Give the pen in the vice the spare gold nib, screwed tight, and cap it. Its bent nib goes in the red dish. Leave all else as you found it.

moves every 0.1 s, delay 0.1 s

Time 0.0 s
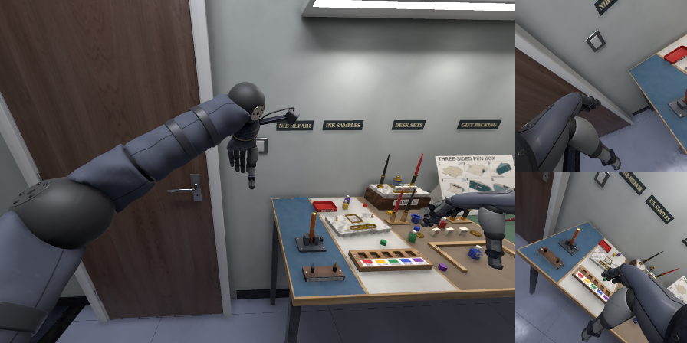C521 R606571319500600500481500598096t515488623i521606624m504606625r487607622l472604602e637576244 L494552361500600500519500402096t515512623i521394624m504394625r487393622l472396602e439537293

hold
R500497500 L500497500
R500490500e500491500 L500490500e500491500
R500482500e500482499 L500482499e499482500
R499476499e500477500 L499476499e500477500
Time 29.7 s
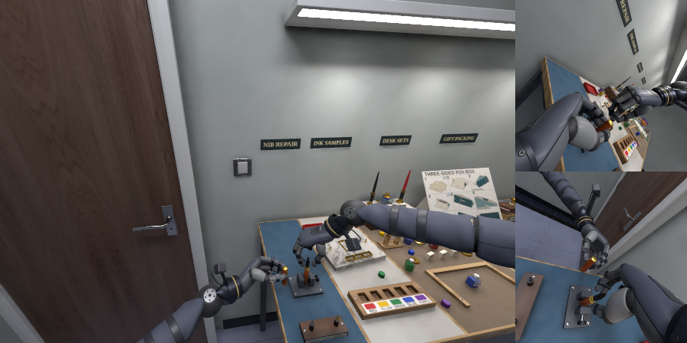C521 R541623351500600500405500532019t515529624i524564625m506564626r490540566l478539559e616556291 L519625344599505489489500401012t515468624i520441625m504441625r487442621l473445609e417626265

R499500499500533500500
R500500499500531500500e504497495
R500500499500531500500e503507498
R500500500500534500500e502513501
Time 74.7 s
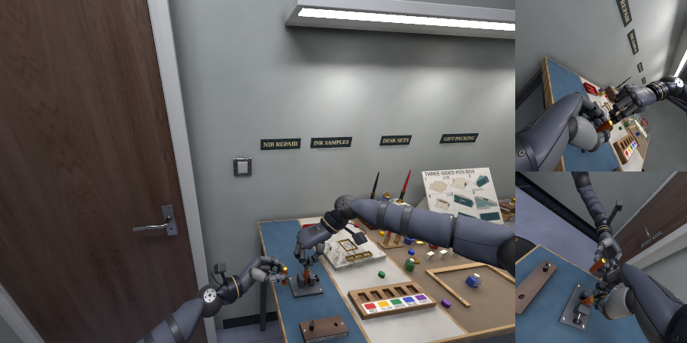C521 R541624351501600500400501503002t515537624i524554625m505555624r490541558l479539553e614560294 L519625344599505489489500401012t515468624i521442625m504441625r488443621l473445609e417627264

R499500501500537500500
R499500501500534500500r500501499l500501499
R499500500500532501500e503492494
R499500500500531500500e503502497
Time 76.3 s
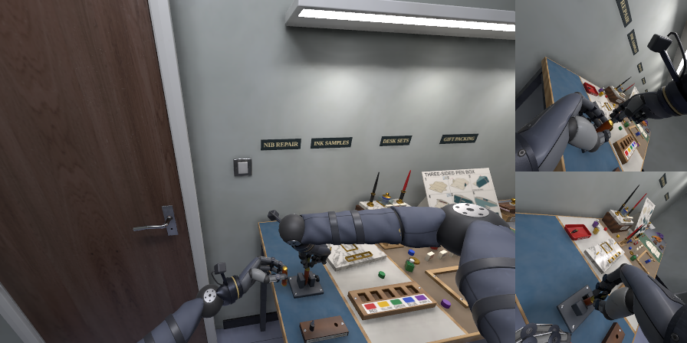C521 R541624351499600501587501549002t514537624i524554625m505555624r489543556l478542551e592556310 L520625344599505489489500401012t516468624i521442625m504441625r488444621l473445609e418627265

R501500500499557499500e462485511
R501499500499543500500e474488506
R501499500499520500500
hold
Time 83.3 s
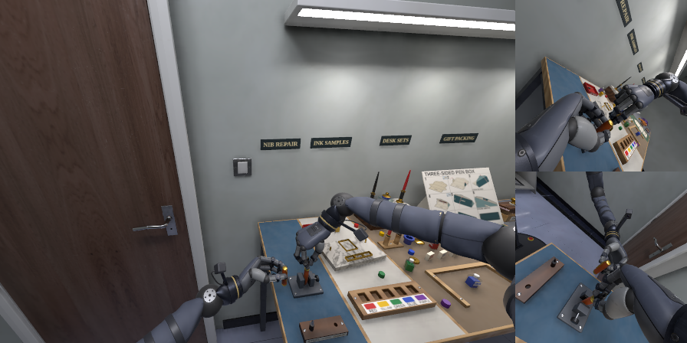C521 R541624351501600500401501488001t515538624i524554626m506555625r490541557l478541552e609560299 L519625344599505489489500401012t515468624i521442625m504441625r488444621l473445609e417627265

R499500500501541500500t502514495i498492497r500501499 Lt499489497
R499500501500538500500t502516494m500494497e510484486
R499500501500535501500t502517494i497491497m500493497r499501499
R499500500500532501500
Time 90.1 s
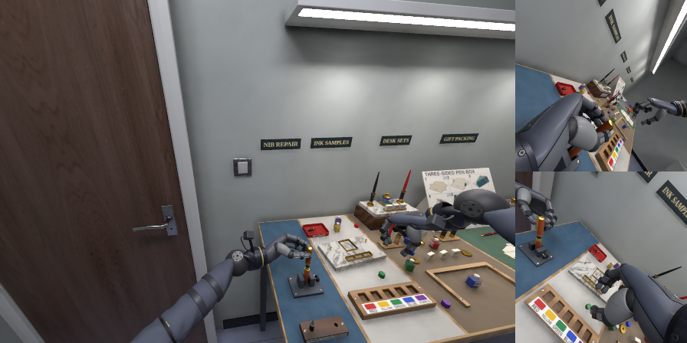C521 R603602347500600500462500593030t515524624i524569625m506569625r490540566l478539560e637568251 L539614353595507470470504405012t515469624i521442625m504441625r488444621l473445609e439617280

L500511499e500501499
hold
hold
hold
L500500500t501484496i500509497m500503499r500502499
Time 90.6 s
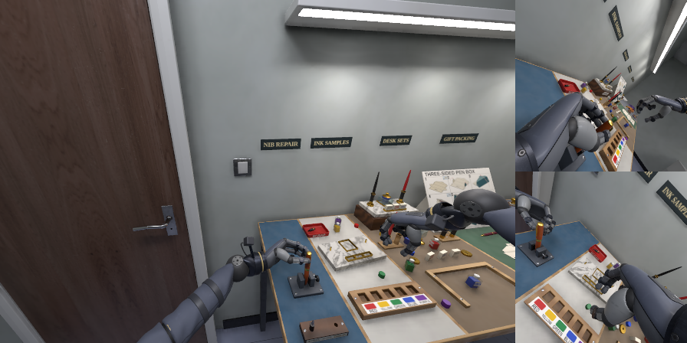C521 R603602347500600500462500593030t515524624i524569625m506569625r490540566l478539560e637568251 L539618352595507470470504405012t515469624i521442625m504441625r488444621l473445609e440619279

L501501500t503470488i499517493m500507497r500504498
L501501500t506457477i499524488m501512495r501506498
L501502500t506456476i498526487m501513494r501505498e499498501
L501503499t505457476i499528486m501513494l500501500e498497502
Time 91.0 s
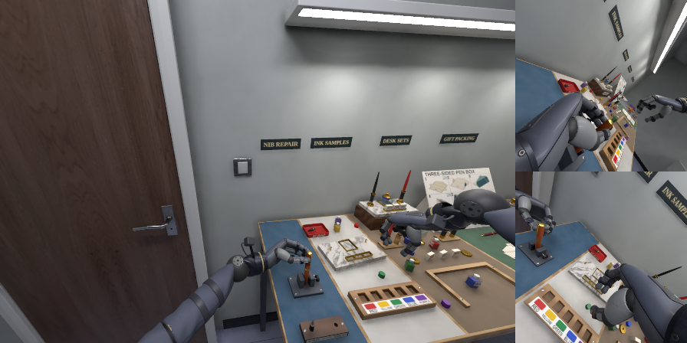C521 R603602347500600500462500593030t515524624i524569625m506569625r490540566l478539560e637568251 L540618353595507470470505405009t516466624i520441625m504442625r488445621l473445609e440619279

L501504499e498498501
L501506499e499500500
L501509499e500501500
L501513499e501502499
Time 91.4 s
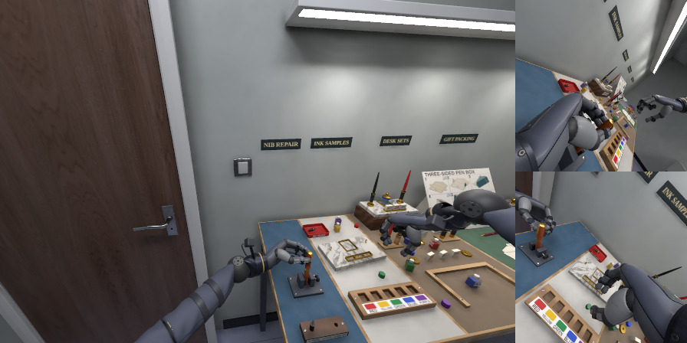C521 R603602347500600500462500593030t515524624i524569625m506569625r490540566l478539560e637568251 L540619353595506470470505405009t517466624i521441625m505442625r488445620l473446609e440618280

L501517499e502502498
L501521499e503503498
L501522500t502457474i498526487r500503499e503504497
L503520500
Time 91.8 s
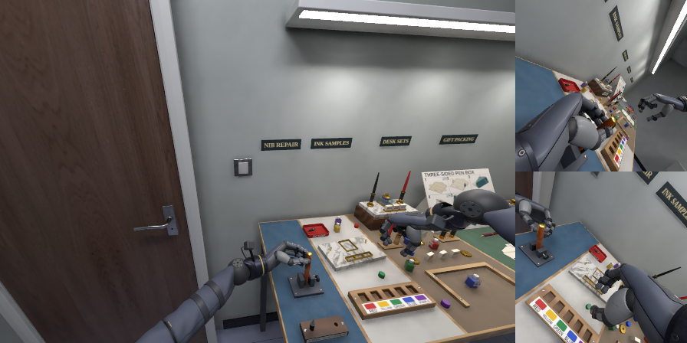C521 R603602347500600500462500593030t515524624i524569625m506569625r490540566l478539560e637568252 L540621353595505470470506405009t522466624i522441625m505442625r488445620l473446609e441618281

hold
hold
hold
L502510500
L502505500
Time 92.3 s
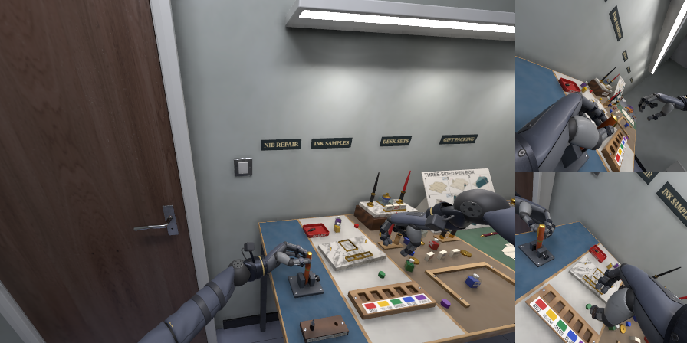C521 R603602347500600500462500593030t515524624i524569625m506569625r490540566l478539560e637568252 L540621353595506470470507405009t526465623i521441625m505442625r488445621l473446609e441618281

L503501501
L503497500
L502497500
hold
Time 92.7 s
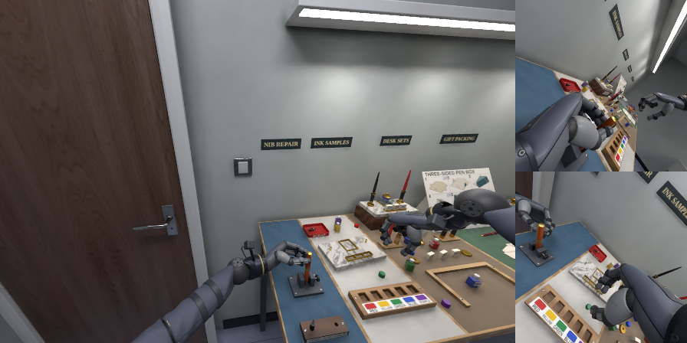C521 R603602347500600500462500593030t515524624i524569625m506569625r490540566l478539560e637568251 L540620352595507470470506405009t523465624i520441625m505441626r487444621l473446609e439617281

hold
Lt500457474
Lt500466484i499520492m500510495r501503499
L503499501t499487496i500507498m500504499r500501500
L503500501t500501500i501499500m500499500r500499500l500499500
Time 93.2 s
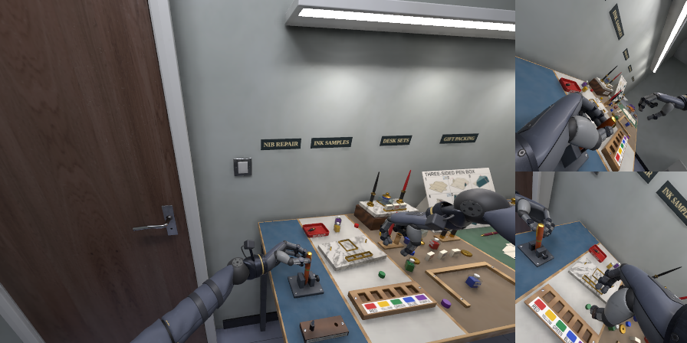C521 R603602347500600500462500593030t515524624i524569625m506569625r490540566l478539560e637568251 L540620352595507470470505405009t523466624i519441625m505441626r488444621l473446609e439617281

Lt500502500i501498500m500498500r500498500l500497500
L501499500t500502500i500496500m500496500r500496500l500496500
L494497502t500502499i500495500m500495500r500495500l500495500
L485495504t496511500i501489500m500489500r500489500l499485500
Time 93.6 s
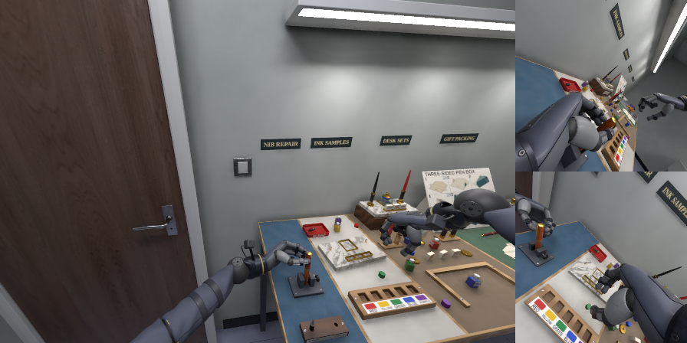C521 R603602347500600500462500593030t515524624i524569625m506569625r490540566l478539560e637568251 L539620353595507470470505405016t523469624i520438626m505438626r487441621l473442609e438617281

L471489504499499500500t493519500i501483500m500483500r500483501l499479500
L460484500498500501500t493515501r500486501l500484500e461490499
L457481488496500502500t496508500r500489500l501488499e447485496
L459478475493500502500t498501500i500498500
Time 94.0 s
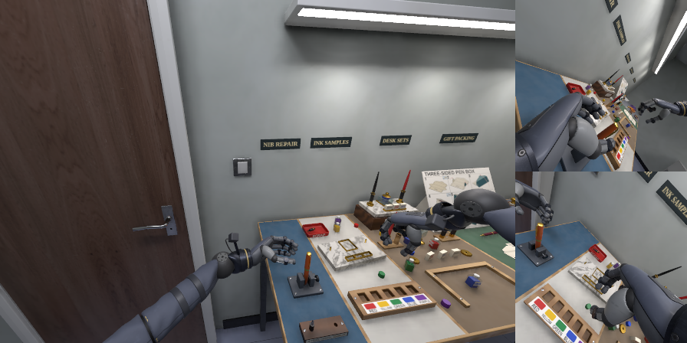C521 R603602347500600500462500593030t515524624i524569625m506569625r490540566l478539560e637568251 L526615353595508471470502405049t517486625i521421626m505422626r487425622l472422610e428615280

L462478469492500502500m499499500
L464478469493500502500l500499500
L469481473494500502500
L476485479495500501500
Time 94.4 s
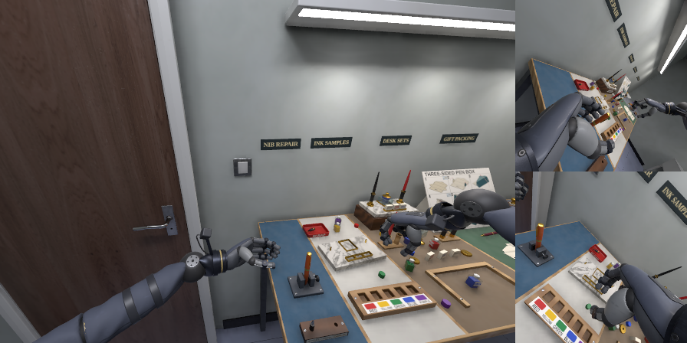C521 R603602347500600500462500593030t515524624i524569625m506569625r490540566l478539560e637568251 L510606340595508471472491405050t516486624i521421626m504420626r487421621l473418609e403605275

L487492488
L496498496499501500500
hold
hold
